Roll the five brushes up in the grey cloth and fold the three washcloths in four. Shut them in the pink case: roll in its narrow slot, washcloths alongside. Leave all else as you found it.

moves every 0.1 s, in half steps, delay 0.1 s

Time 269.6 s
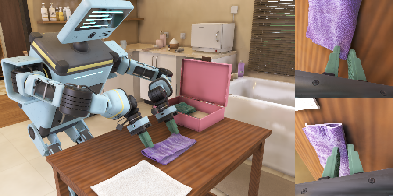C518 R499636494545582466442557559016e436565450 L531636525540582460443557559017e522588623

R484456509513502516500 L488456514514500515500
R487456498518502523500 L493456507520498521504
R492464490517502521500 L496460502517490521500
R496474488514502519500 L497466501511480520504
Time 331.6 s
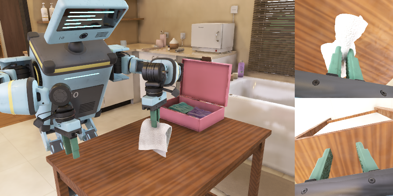C518 R432611439510599490432514572046e351554429 L505602475502600498447499415010e529563547

hold
hold
hold
hold
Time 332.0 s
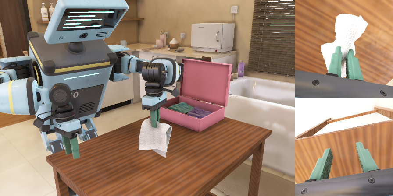C518 R432611439510599490432514572046e351554429 L505602475502600498447499415010e529563547

hold
hold
hold
L515498510498496499500
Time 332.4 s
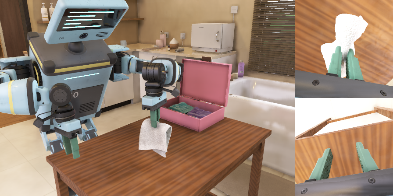C518 R432611439510599490432514572046e351554429 L505602475502600498447499415010e529563547

L531494522497490498500
L547492535497486498500
L558492543498482499500
L563492546497480501500e525492559
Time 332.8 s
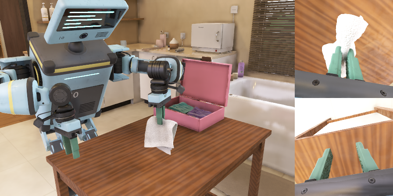C518 R432611439510599490432514572046e351554429 L512601481503600496453498412010e532563553

L563490546496482499500
L560490547497482498500
L559492545497480498500
L560494544497480498500
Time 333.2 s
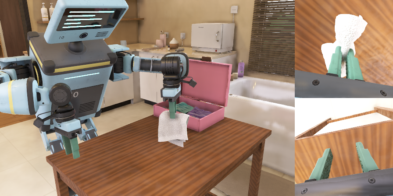C518 R432611439510599490432514572046e351553429 L525599491505600494466496406010e537562566

L560494544497482498500
L559494545497482498500
L557494544496482499500
L556496541496482499500e506492548
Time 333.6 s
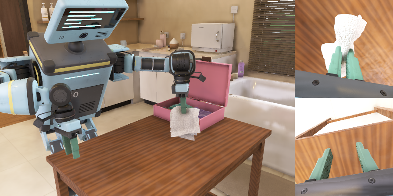C518 R432611439510599490432514572046e351553429 L538598501507599492479494402010e540562578

L556496541497480498500e504492551
L555496543497480498500e501498547
L555498543496480499500e500498549
L555500543496478499500
